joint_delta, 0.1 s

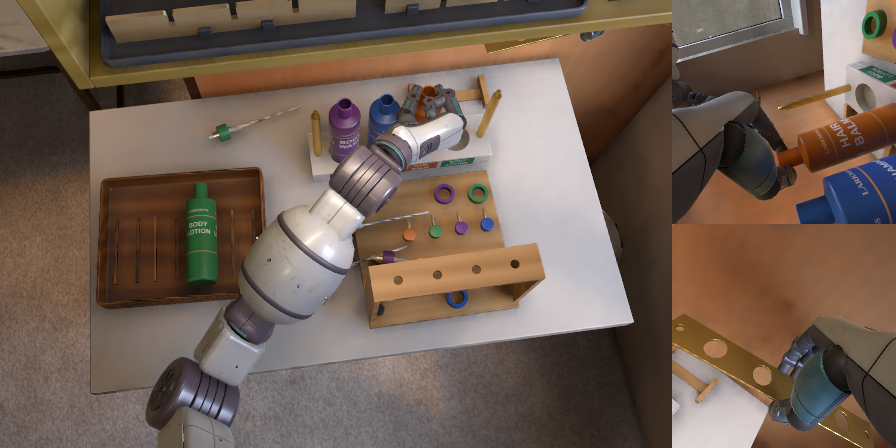R joints 119 55 -100 76 84 -48 16, 910 -425 268, 5 1 -100, 99 14 5, 40, tips 21 28 153, 30 88 155, 6 88 154. L joints 61 13 -44 100 28 -42 -67, 826 -152 218, 94 -11 -33, 11 99 -4, 5, tips 23 -41 152, 24 -76 154, 9 -56 78. Torso joints 481. Base. Camera 263 77 1195, 33 -4 -94, -13 -99 0

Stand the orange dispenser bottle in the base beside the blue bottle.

R501501500501499499501485t504537488i499475493m501487496 L493500496500488510496495t505469487i506534485m500500501 B500500500
